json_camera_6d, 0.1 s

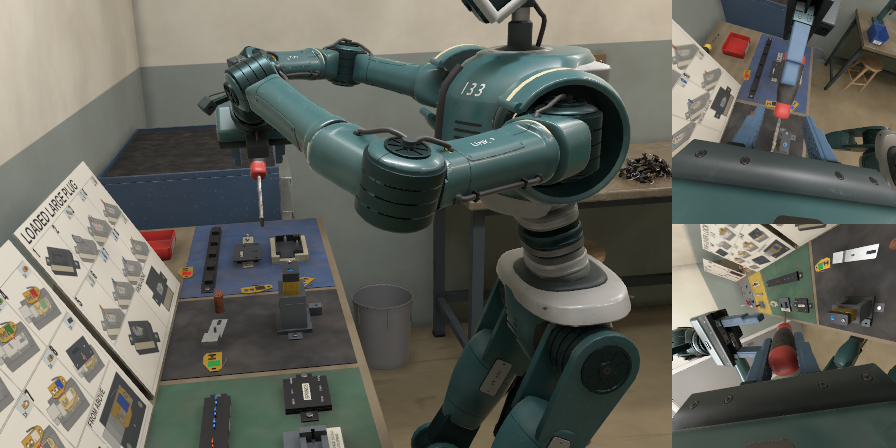R -135 -127 1215, 11 78 -61, -3 62 79, 29. L -123 -107 1146, -6 38 92, 99 -8 10, 54. Base. Camera 554, -4 -95 -31
{"right": {"position": [-0.135, -0.127, 1.215], "rotation": [-0.993, 0.069, -0.096, -0.033, 0.617, 0.786], "gripper": 0.029}, "left": {"position": [-0.123, -0.107, 1.146], "rotation": [-0.113, -0.922, 0.370, 0.992, -0.081, 0.101], "gripper": 0.054}, "base": [0.000, 0.000, 0.000]}

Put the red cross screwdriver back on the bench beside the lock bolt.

{"right": {"position": [-0.135, -0.127, 1.215], "rotation": [-0.993, 0.069, -0.096, -0.033, 0.618, 0.785], "gripper": 0.000}, "left": {"position": [-0.125, -0.099, 1.160], "rotation": [-0.114, -0.910, 0.399, 0.992, -0.080, 0.102], "gripper": 0.054}, "base": [0.000, 0.000, 0.000]}
